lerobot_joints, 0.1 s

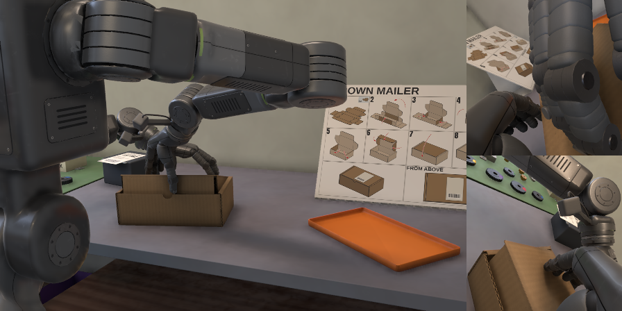R joints 76 35 -100 113 48 -37 34, 403 17 99, 7 14 -99, 48 86 16, 96, tips 13 -9 122, 22 104 125, 4 107 125, -13 107 122, -28 104 102. L joints 42 20 -43 72 84 -55 -53, 532 12 50, 6 -35 -94, -31 88 -35, 80, tips 15 0 124, 21 -95 125, 4 -94 125, -13 -95 122, -27 -94 107. Torso joints 334. Base. Camera -586 -718 427, 85 47 -22, 48 -88 -4
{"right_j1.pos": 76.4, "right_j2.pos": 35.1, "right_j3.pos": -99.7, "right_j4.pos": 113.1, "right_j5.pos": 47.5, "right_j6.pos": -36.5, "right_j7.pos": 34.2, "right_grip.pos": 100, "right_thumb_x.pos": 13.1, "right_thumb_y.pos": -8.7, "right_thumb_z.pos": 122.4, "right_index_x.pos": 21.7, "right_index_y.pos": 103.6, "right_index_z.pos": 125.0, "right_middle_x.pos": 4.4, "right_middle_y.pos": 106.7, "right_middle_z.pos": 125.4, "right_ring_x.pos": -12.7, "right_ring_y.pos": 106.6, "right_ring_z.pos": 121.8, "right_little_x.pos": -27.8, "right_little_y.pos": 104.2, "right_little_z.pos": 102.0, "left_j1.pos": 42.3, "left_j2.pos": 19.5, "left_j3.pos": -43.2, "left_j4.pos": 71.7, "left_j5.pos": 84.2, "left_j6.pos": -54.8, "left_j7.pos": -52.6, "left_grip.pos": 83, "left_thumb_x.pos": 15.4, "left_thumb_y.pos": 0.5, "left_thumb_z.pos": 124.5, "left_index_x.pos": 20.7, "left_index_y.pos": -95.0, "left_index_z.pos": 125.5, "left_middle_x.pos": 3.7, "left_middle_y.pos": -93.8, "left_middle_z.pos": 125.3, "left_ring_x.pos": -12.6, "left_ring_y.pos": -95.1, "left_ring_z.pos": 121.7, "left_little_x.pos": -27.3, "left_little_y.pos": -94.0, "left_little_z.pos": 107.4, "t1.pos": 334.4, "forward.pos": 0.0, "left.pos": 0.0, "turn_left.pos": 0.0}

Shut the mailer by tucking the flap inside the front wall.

{"right_j1.pos": 77.0, "right_j2.pos": 32.2, "right_j3.pos": -99.9, "right_j4.pos": 112.9, "right_j5.pos": 48.3, "right_j6.pos": -43.8, "right_j7.pos": 37.4, "right_grip.pos": 99, "right_thumb_x.pos": 13.7, "right_thumb_y.pos": -8.8, "right_thumb_z.pos": 122.9, "right_index_x.pos": 22.1, "right_index_y.pos": 97.4, "right_index_z.pos": 127.2, "right_middle_x.pos": 4.3, "right_middle_y.pos": 106.7, "right_middle_z.pos": 125.4, "right_ring_x.pos": -12.7, "right_ring_y.pos": 107.2, "right_ring_z.pos": 121.9, "right_little_x.pos": -28.6, "right_little_y.pos": 103.9, "right_little_z.pos": 102.5, "left_j1.pos": 43.2, "left_j2.pos": 22.8, "left_j3.pos": -41.9, "left_j4.pos": 75.3, "left_j5.pos": 83.7, "left_j6.pos": -55.8, "left_j7.pos": -48.4, "left_grip.pos": 83, "left_thumb_x.pos": 15.3, "left_thumb_y.pos": 0.4, "left_thumb_z.pos": 124.5, "left_index_x.pos": 20.9, "left_index_y.pos": -94.7, "left_index_z.pos": 125.6, "left_middle_x.pos": 3.7, "left_middle_y.pos": -93.9, "left_middle_z.pos": 125.3, "left_ring_x.pos": -12.5, "left_ring_y.pos": -95.3, "left_ring_z.pos": 121.7, "left_little_x.pos": -27.7, "left_little_y.pos": -94.6, "left_little_z.pos": 106.8, "t1.pos": 334.4, "forward.pos": 0.2, "left.pos": 0.1, "turn_left.pos": 0.0}
